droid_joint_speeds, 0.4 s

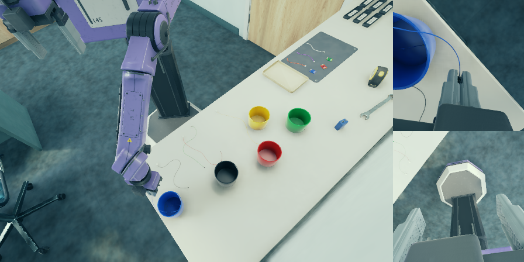R joints 148 19 63 97 111 102 -151, 411 -32 448, 0 0 -100, 0 -100 0, 94. L joints 94 -14 1 39 14 -57 15, 656 94 48, 11 -3 -99, -27 -96 0, 5. Torso joints 816. Camera 837 333 735, -50 -11 -86, 1 99 -13

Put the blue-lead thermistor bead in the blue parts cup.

[0.00, 0.00, 0.00, 0.00, 0.00, 0.00, 0.00, 0.00, -0.07, 0.02, -0.01, 0.00, -0.05, 0.07, -0.13, 1.00, 0.000]
